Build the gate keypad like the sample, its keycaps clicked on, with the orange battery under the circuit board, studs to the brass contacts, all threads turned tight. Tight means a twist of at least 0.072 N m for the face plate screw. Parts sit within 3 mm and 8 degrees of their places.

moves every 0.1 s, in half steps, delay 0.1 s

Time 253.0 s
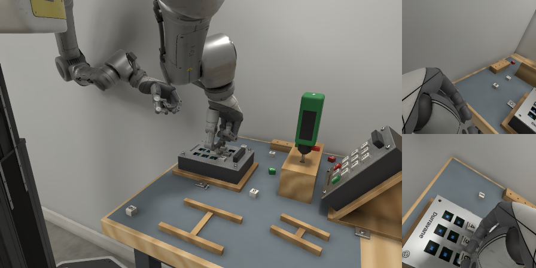C521 R508567401482596481555526579002t518538622i519565624m507548570r489546562e491470313 L475560455532569435415491448003t517464622i518435624m507453581r489456571e368534528

hold
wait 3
R498498502
hold
hold
hold
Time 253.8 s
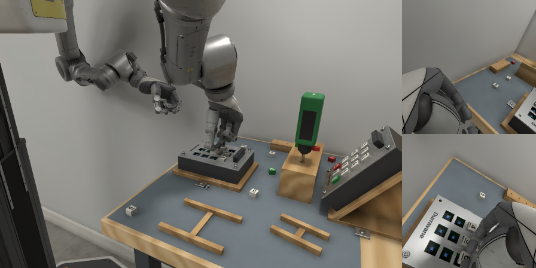C521 R508567401482596481555526579002t518538622i519565624m507548570r489546562e491470314 L475560455532569435415491448003t517464622i518435624m507453581r489456571e368534528

R496506499495504503500
R496512499492506508500
R498510498493504508500
R500506500
R498502500
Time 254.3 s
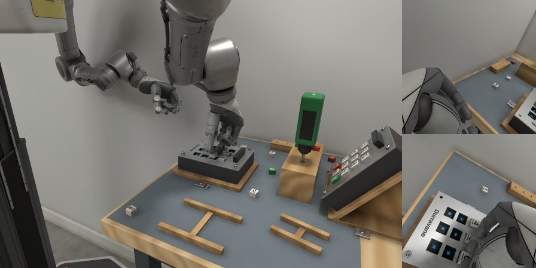C521 R508569401477595477556532576002t518538622i519565624m507548570r489546562e493470316 L475561455532569435415491448003t517464622i518435624m507453581r489456571e368534528

R496502499
R496500501
R497500505502500500500
R498502502509500502500
R499502496517500504500
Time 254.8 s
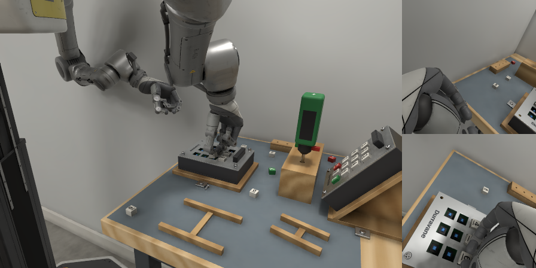C521 R508570402477595479556531577002t518538622i519564623m507548570r489546562e493471316 L475560455532569435415491448003t517464622i518435624m507453581r489456571e368534528

R500504492522500505500
R500504492520500506500
R499502494513500505500
hold
R498500500t500506498m500500499
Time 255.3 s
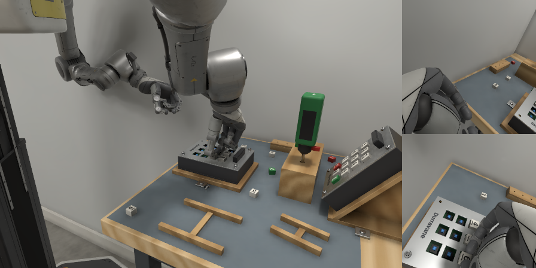C521 R508571401472596493555522581002t518538622i519564623m507548570r489546562e489471311 L475560455532569435415491448003t517464622i518435624m507453581r489456571e368534528

hold
hold
Rt500504499i500497499
Rt500501500i500499500
Rt500499500i500501500
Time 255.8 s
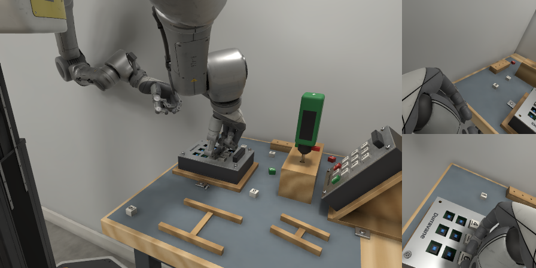C521 R508571401472596493555522581002t517537623i519564623m507548569r489546562e489471310 L475560455532569435415491448003t517464622i518435624m507453581r489456571e368534528

hold
Rt500499500i500502500
Rt500498500
Rt499497500i499505501
hold
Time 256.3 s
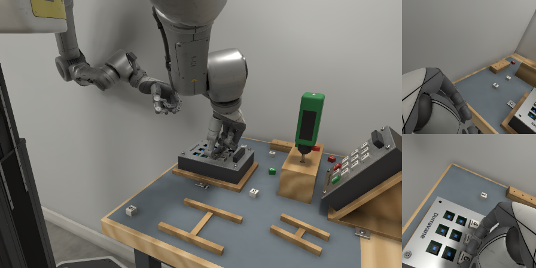C521 R508571401472596493555522581004t517536623i519564623m507548569r489546562e489471310 L475560455532569435415491448003t517464622i518435624m507453581r489456571e368534528

Ri500506501
Ri500505501
R500498502i500506501
R503482503500504498500
R510466508502512498500i499505502
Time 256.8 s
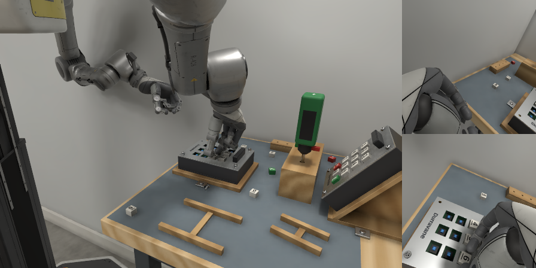C521 R508570401472596493555522581008t517534623i519568623m507548569r489546562e489471310 L475560455532569435415491448003t517464622i518435624m507453581r489456571e368534528

R531464522503530493500t500499500i499501501m500500502r500500501
R555472537503546487500i499497500m500499506r500498505
R562484541502558483500m500499508r500499506e494562520
R561492542502564481500m500500507r500499506e495572532
R556498541502564479500m500500505r500499505e498578546
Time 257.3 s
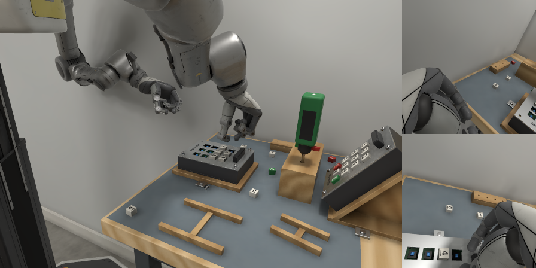C521 R520563409481598504583514554009t517533623i518569624m507547576r489545567e487478311 L475560455532569435415491448003t517464622i518435624m507453581r489456571e368534528

R554504539500564480500e503576561
R552506540496564480500m500500502
R552508540494564481500
R552514542492564481500
R555520543488564482500e514552628
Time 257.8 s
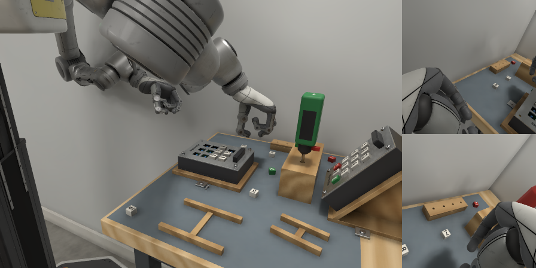C521 R536565419501600507600499498009t517533623i518569624m507547580r489544571e488497328 L475560455532569435415491448003t517464622i518435624m507453581r489456571e368534528

R555526545486562483500e511542641
R553532544486558485500e503534645
R538538535490546490500
R523536521492530492500
R510524506495516495500
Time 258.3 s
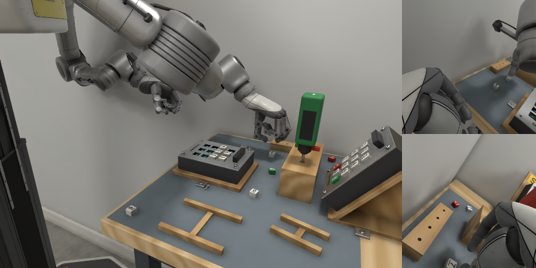C521 R551575430512599493585486450009t517533623i518569624m507547580r489544571e489508366 L475561455532569435415491448003t517464622i518435624m507453581r489456571e368535528

hold
R497500497500500498500
R498498498
R500500498
R500510498500498500500
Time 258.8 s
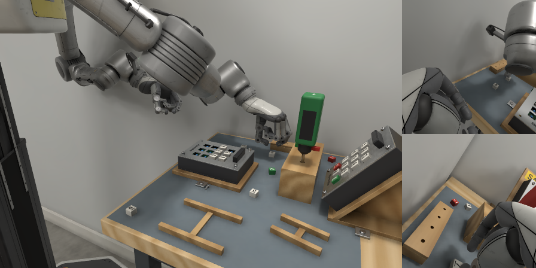C521 R551576430513599492584484448009t517533623i518569624m507547580r489544571e488509368 L475560455533569435415491448003t517464622i518435624m507453581r489456571e367534528

R500524498500496500500
R500528498
R497526497
R498514498
hold
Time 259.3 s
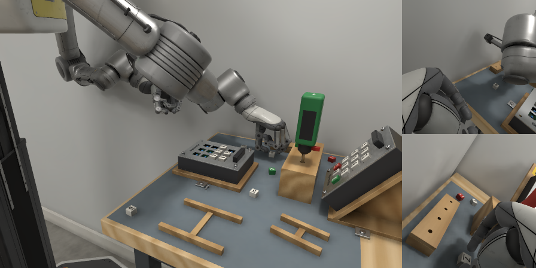C521 R551583429513599492585485449009t517533623i518569624m507547580r489544571e487511369 L475560455533569435415491448003t517464622i518435624m507453581r489456571e367534528

R498498498
hold
hold
hold
R499498496
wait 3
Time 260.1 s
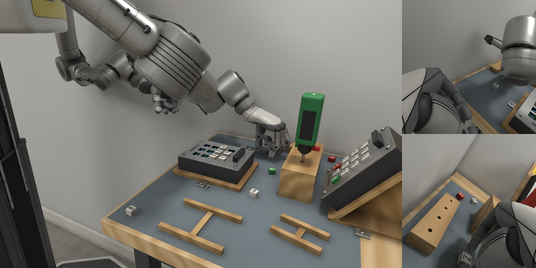C521 R551583429513599492585484449009t517533623i518569624m507547580r489544571e486512369 L475560455532569435415491448003t517464622i518435624m507453581r489456571e367534528

Rt501505500i501496500
Rt501506500i501495500
Rt501506500i501495500
Rt501506500i500495500
Rt500503499i500498499
Rt501505497i501495497m500500497r500500498
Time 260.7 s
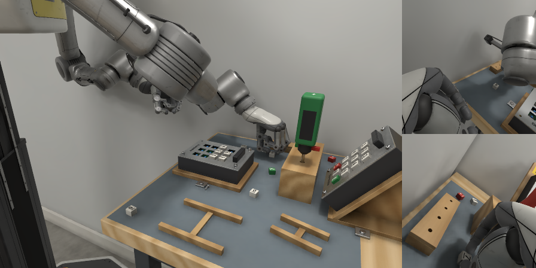C521 R551583429513599492585484449002t518538623i518565625m507547580r489544571e487511369 L475560455533569435415491448003t517464622i518435624m507453581r489456571e367534528

R497490497500496500500r500500497
R495472497500490500500t501506498i501493497m500500496r500500497e514484479
R484456493498478502500m500500497r500500497e519476455
R469448488499462504500t500506499m500500497r500500497e518470426
R453450484497448505500i501494498m500500497r500500497e517466408
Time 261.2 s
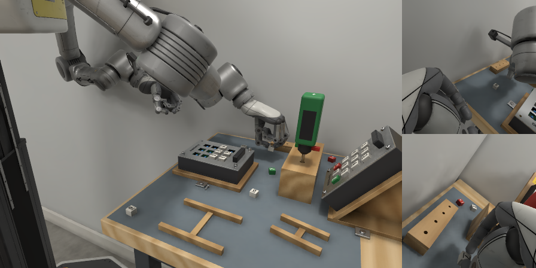C521 R548575428513599493592485464001t518538623i519564624m507547575r490544566e490507359 L475561455532569435415491448003t517464622i518435624m507453581r489456571e367534528

R445456482495440505500e514460405
R442466480495438507500t500506498m500500497r500501497e509456410
R443474482495438507500e506454415
R443478482495436505500e503452421
R441482482493436506500t500506498m500501498r499501499e500450428
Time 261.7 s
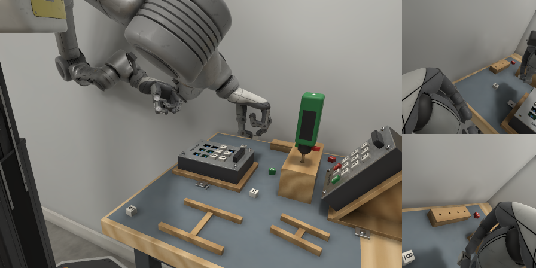C521 R535567424513599495598488515001t518539623i519565624m507547571r489545563e492498339 L475561455532569435415491448003t517464622i519435624m507453581r489456571e367534528

R439486483493436506500e498450435
R436490481493436504500e497452439
R434492480495438503500e497452448
R430498481495440503500
R437508483494448501500
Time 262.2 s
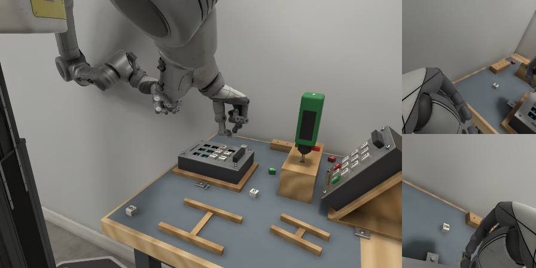C521 R518564420513599496574493567001t518539623i519565624m507548569r489546562e491486323 L475560455532569435415491448003t517464622i518435624m507453581r489456571e368534528

R452518486496462501500
R469518490498478502500
R485510497500490502500
hold
hold
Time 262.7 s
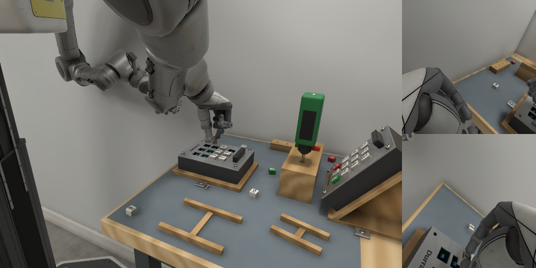C521 R509567417514599497555495583001t518539623i519565624m507548569r489546562e489483317 L475560455532569435415491448003t517464622i518435624m507453581r489456571e368534528

hold
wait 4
R498506500505498495500
R495510497508496490500
R495510495506498490500
R495508497
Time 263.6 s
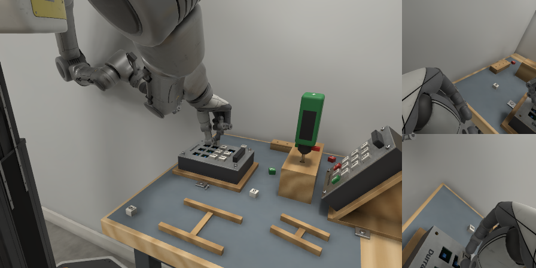C521 R509568417517598500553491584001t518539623i519565624m507548569r489546562e487486315 L475561455532569435415491448003t517464622i518435624m507453581r489456571e368534528

hold
R498502502
R497500505
R497500505
R498500502509500502500t500505498i501493497
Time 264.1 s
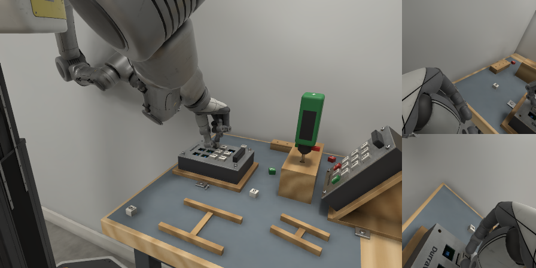C521 R509570417519598501553489584001t518539623i519565624m507548569r489546562e485488315 L475561455532569435415491448003t517464622i518435624m507453581r489456571e368534528

R499500496518500506500t500506498
R500502492522502507500e466518469
R500502492522502505500e465520471
R499502494513500503500t500506498e476516483
Rt500506498
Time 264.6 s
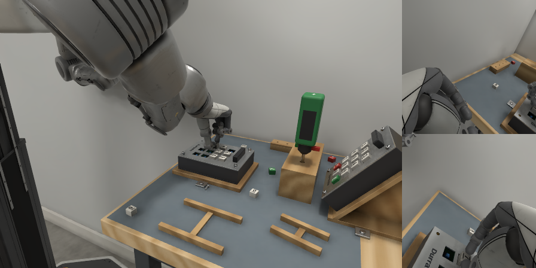C521 R509570417514598516555479581002t518538623i519564624m507548569r489546562e478493308 L475560455532569435415491448003t517464622i518435624m507453581r489456571e368534528

Rt500506498
Rt500506498
Rt500505499i501495498
Rt500502499i500498499
Rt500499500i500501500
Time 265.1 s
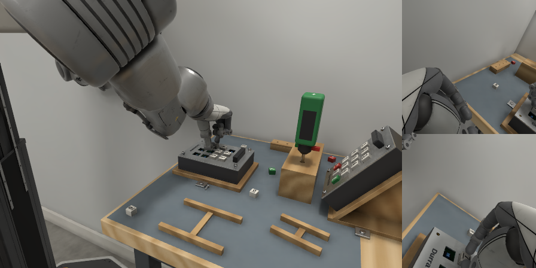C521 R509571417514598517555478581002t518538623i519564624m507548569r489546562e478493308 L475561455532569435415491448003t517464622i518435624m507453581r489456571e368534528

hold
Rt500498500i500501500
Ri500502500
Rt499495500i499504500m500499505r500499504
Rm500499507r500499506
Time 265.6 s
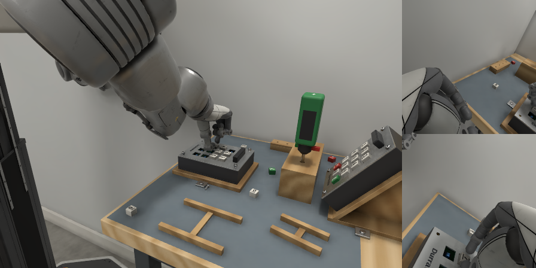C521 R509571417514598517555478581004t517537623i519565624m507548569r489546562e478493308 L475560455532569435415491448003t517464622i518435624m507453581r489456571e368534528

Rt500497499m500499508r501498507
Ri500500499m500500506r501499505
R500496500m500500502
R500482502m500500502r500500502
R506468509497500503500
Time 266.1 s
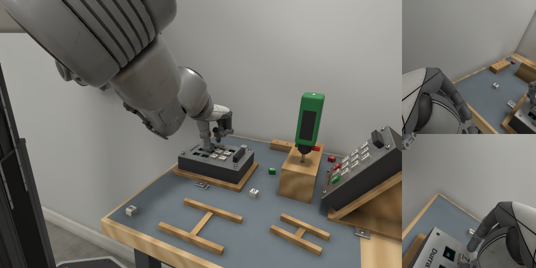C521 R509570417514598517555478581009t517533622i518568624m507547579r490544570e478493308 L475560455532569435415491448003t517464622i518435624m507453581r489456571e368534528

R530470534491500506500
R554480560484498512500
R570496577475496518500e608412628
R575510582472496521500
R570524577472496521500
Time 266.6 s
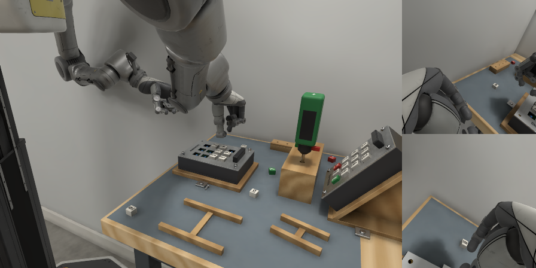C521 R519566428505600506555492583009t517533622i518568623m507547580r489544571e495479325 L475560455533569435415491448003t517464622i518435624m507453581r489456571e368534528

R559532565475498516500
R540534542484500510500
R519530520491500504500
R505518505496500501500
R500506498
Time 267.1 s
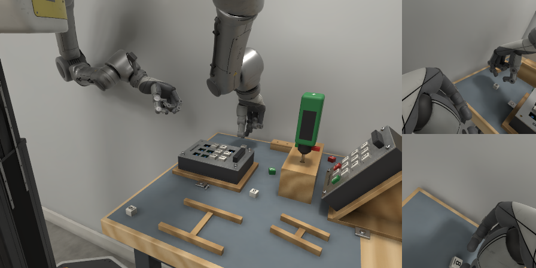C521 R533576442492599487552516584009t517533622i518568623m507547580r489544571e507467359 L475560455533569435415491448003t517464622i518435624m507453581r489456571e367534528

hold
hold
hold
hold
hold
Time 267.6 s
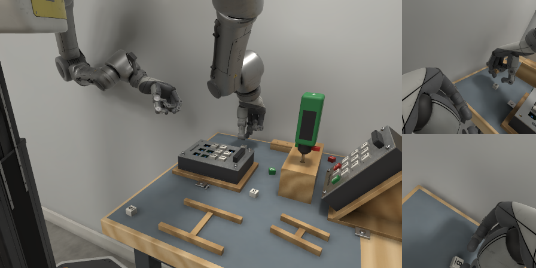C521 R533576442492599487552516584009t517533622i518568623m507547580r489544571e507468359 L475561455533569435415491448003t517464622i518435624m507453581r489456571e367534528

R495500497
hold
hold
hold
R500510498
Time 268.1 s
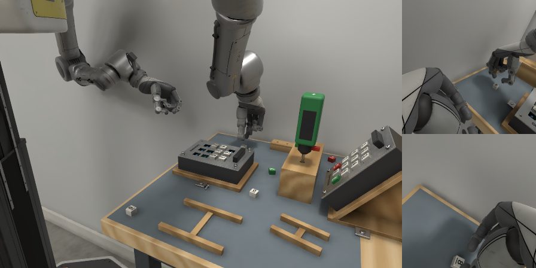C521 R533576442492599487552516584009t517533622i518568623m507547580r489544571e507468359 L475560455532569435415491448003t517464622i518435624m507453581r489456571e367534528

R502522498
R502528498
R500526498
R498516498
hold
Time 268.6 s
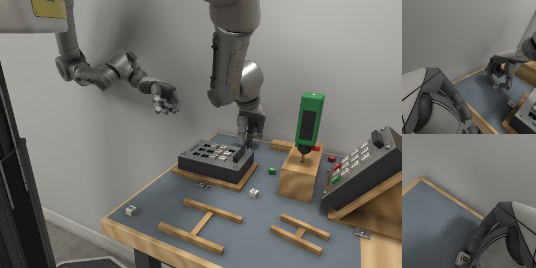C521 R533583441492599487552516584009t517533622i518568623m507547580r489544571e506473360 L475561455532569435415491448003t517464622i518435624m507453581r489456571e367534528

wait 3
Rt500503500i500497500
Rt501504500i501495500
hold
Rt501504500i501495500
Rt500504500i500495500
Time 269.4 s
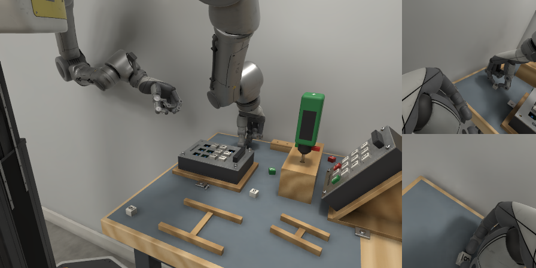C521 R533583441492599487552516584003t517536622i519564624m507547580r489544571e505474360 L475561455532569435415491448003t517464622i518435624m507453581r489456571e367534528

Rt499500500i500499500
Rt500503499i500497498m500500499r500500499
R498500498t500504498i501496497m500500496r500500497
R498492498t501506498i501495498
R495476497m500500496r500500497e507474505
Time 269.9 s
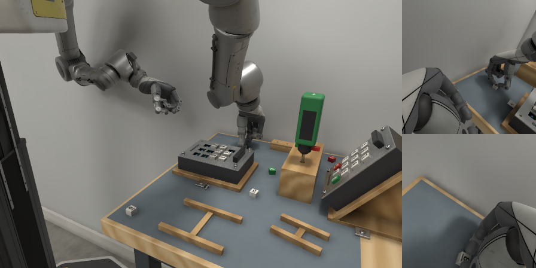C521 R533583441492599487552516584002t517536622i519563623m507547578r489544570e505474360 L475561455532569435415491448003t517464622i518435624m507453581r489456571e367534528

R487458488498500498500t500506498m500500497r500500497e508458490
R475444473494502499500t500506498m500500497r500500497
R459442456491502498500t500506498m500500497r500500497
R443446439489502498500
R435456428489502496500t500506498m500501497r500501497
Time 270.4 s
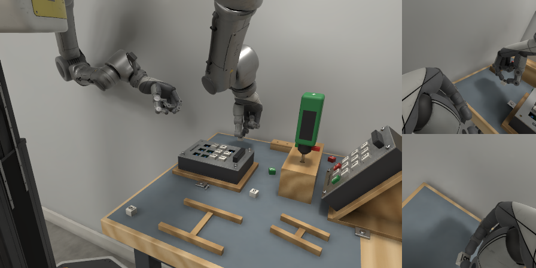C521 R528572436493598483553518583002t517537622i519563624m507547573r489544565e507464354 L475561455532569435415491448003t517464622i518435624m507453581r489456571e367534528

R430468423487502497500e492468446
R428482424487502499500e492476453 Le506504499
R433494427487502499500r500501499e490486453
R444506441490502500500
R463516461
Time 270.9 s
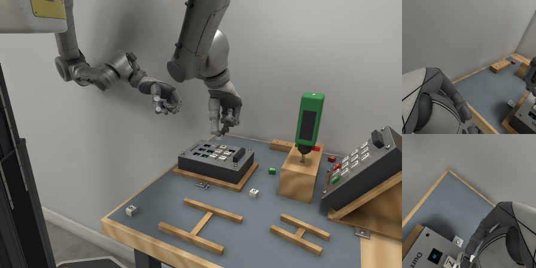C521 R510564415496596473556524579002t517537622i519563624m507548570r489545562e504458335 L475560455533569435415491448003t517464622i518435624m507453581r489456571e367535528

R479520478496500501500
hold
hold
hold
hold
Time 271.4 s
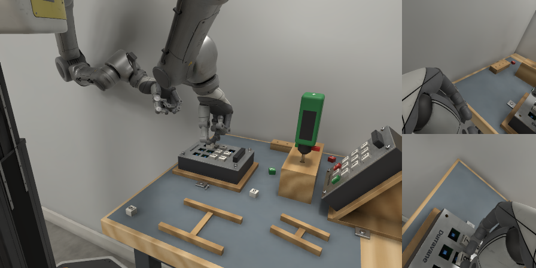C521 R506567411496596471556526579002t517537622i519563624m507548570r489545562e503460334 L475560455532569435415491448003t517464622i518435624m507453581r489456571e368535528

R498504498500506498500
R499510496500512498500
R500510498
R500506500
R498504500
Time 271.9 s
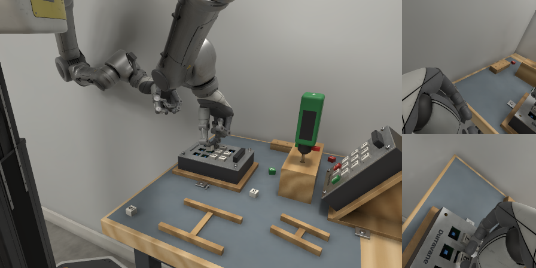C521 R506569411495596471560526575002t517537622i519563624m507548570r489545562e503462334 L475560455532569435415491448003t517464622i518435624m507453581r489456571e367535528

hold
R497500503
R497500505
R498500500509502502500
R499502494517502504500
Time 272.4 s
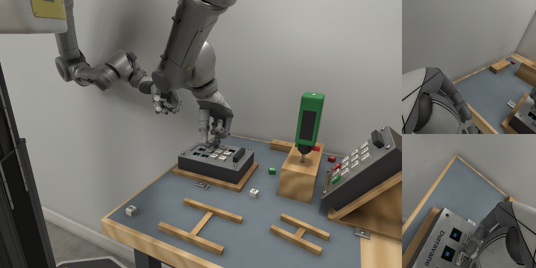C521 R506570411495596471560526575002t517537622i519563624m507548570r489545562e503463335 L475560455532569435415491448003t517464622i518435624m507453581r489456571e367535528

R500502490522500505500
R500502490522498507500
R500502492513500505500
hold
R498500500502500500500
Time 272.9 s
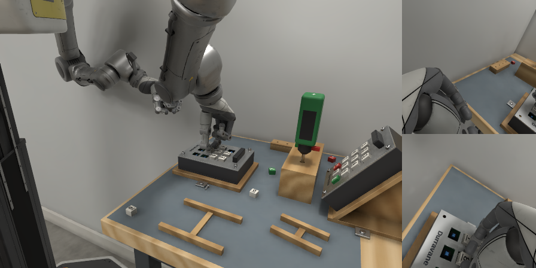C521 R506571410490599486560517578002t517537622i519563624m507548570r489545562e498467324 L475560455532569435415491448003t517464622i518435624m507453581r489456571e367535528

hold
hold
Rt500504499i500497499
Rt500501500i500499500
Rt500499500i500501500
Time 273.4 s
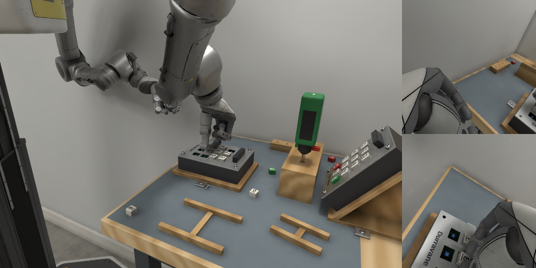C521 R506571410490599487560516579002t517537622i519563624m507548570r489545562e497467323 L475560455532569435415491448003t517464622i518435624m507453581r489456571e368535528

R498498500
Rt500499500i500502500
Rt500498500i500502500
Rt500497500i500504500
Ri500505500
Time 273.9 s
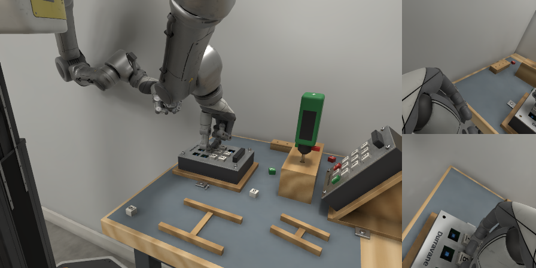C521 R506571410490599487560516579004t517535622i519564623m507548570r489545562e497467323 L475560455532569435415491448003t517464622i518435624m507453581r489456571e368535528

Rt500499500i499505501
Ri499504501
R498496498
R495482497e504478499
R490466490
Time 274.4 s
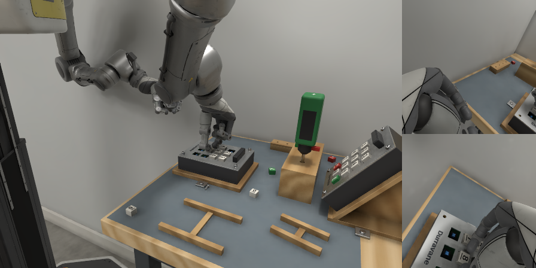C521 R506570410490599487560516579009t517533622i519568623m507548570r489545562e497467323 L475560455532569435415491448003t517464622i518435624m507453581r489456571e368535528

R466462465503500497500m500499504r500499503
R441468437507502494500i500499500m500500506r500499506
R426480416509502494500m500500507r500498507
R420492407511500493500m499500506r500499506e415510396
R418504406510500492500
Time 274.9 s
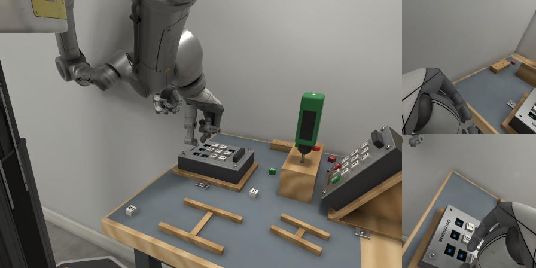C521 R496562399494599492561511579009t517533622i518569624m507547575r489544567e488464307 L475560455532569435415491448003t517464622i518435624m507453581r489456571e367534528

R418512408510502492500r500500502
R418520410513502493500m500500502
R421526413513502493500
R424536416511502493500e390504440
R432546425507500494500
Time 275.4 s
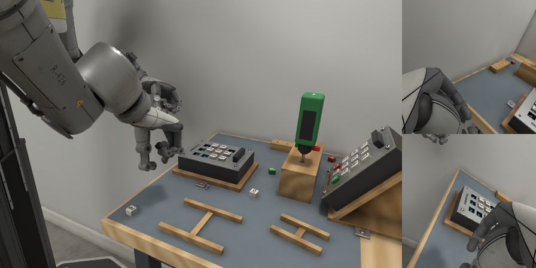C521 R476566374502600502562497578008t517533622i518569624m507547580r489543571e457468281 L475560455532569435415491448003t517464622i518435624m507453581r489456571e368535528

R451550447505500497500
R473546471
R487528488
R495508497500500500500
hold
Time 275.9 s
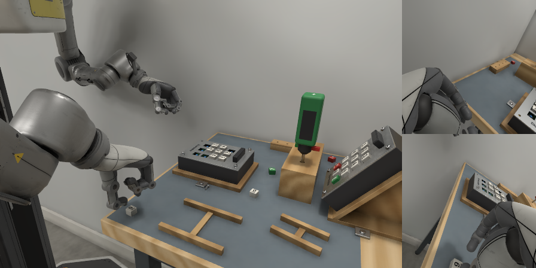C521 R465577362505600507563491577008t517533622i518569624m507547580r489543571e443471275 L475560455532569435415491448003t517464622i518435624m507453581r489456571e368534528

hold
hold
hold
R499498504
R501496506
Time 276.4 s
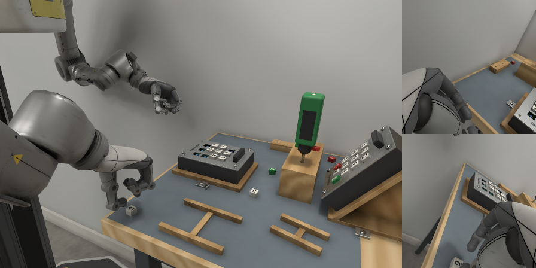C521 R465577362505600507563491577008t517533622i518569624m507547580r489543571e442471275 L475560455532569435415491448003t517464622i518435624m507453581r489456571e368534528

hold
hold
hold
R496512501
R496524501
R498530500
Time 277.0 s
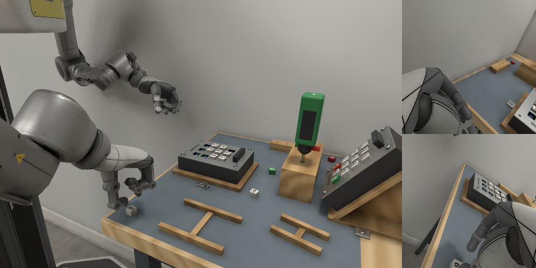C521 R465578363505600507563491577008t517533622i518569624m507547580r489543571e443472275 L475560455532569435415491448003t517464622i518435624m507453581r489456571e368534528

R498526500
R498516500e505512505
hold
hold
hold
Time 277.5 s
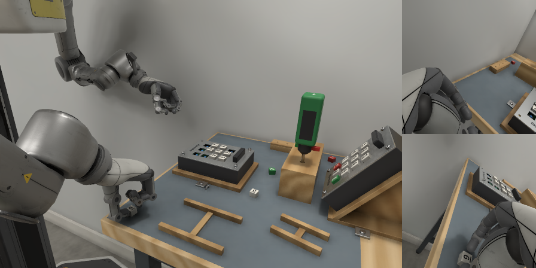C521 R465583363505600507563491577008t517533622i518569624m507547580r489543571e443477276 L475560455532569435415491448003t517464622i518435624m507453581r489456571e368535528

Rt501504500i500496500
Rt501505500i500495500
Rt501505500i500495500
Rt500501500i500499500
Rt500503499i501496498m500500499r500500499
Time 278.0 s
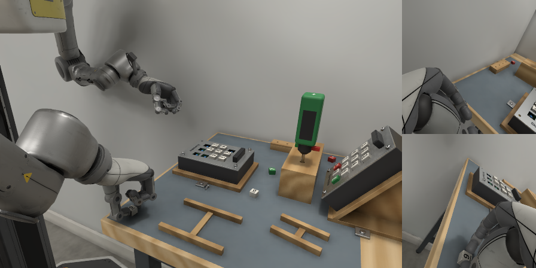C521 R465583363505600507563491577003t517537623i518566625m507547580r489543571e443477276 L475560455532569435415491448003t517464622i518435624m507453581r489456571e368535528

Rt500505498i501494497m500500496r500500497
R500496500t500505498
R506490499t501506498m500500496r500500497
R518488498m500500497r500500497
R532492497m500500497r500500497
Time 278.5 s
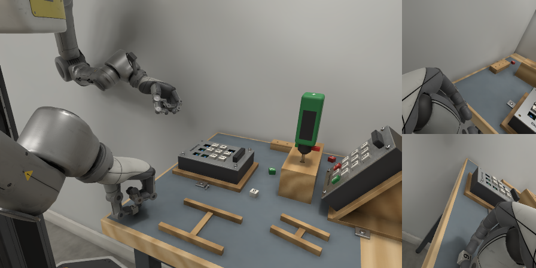C521 R467582362505600507563491577002t517537622i519565624m507547576r489543568e443476276 L475560455532569435415491448003t517464622i518435624m507453581r489456571e368535528

R534500497t500505499m500500497r500500497
R522506497
R508506500m500500497r500501498
R500502502500500498500
hold
